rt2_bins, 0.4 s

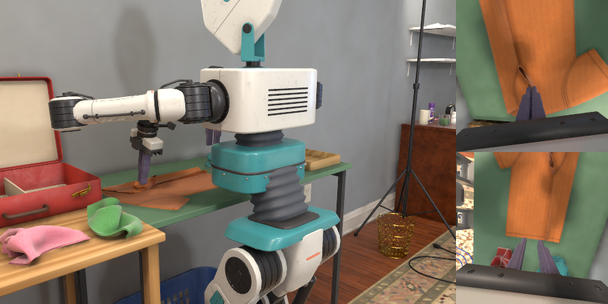R 386 -109 142, 9 0 -100, 100 2 9, 30. L 401 191 51, 25 0 -97, -97 -1 -25, 3. Base. Camera -763 853 421, 73 -66 -20, -67 -74 0

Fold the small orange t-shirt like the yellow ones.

0 128 128 128 128 128 128 195 108 128 112 128 109 128 254 128 128 128
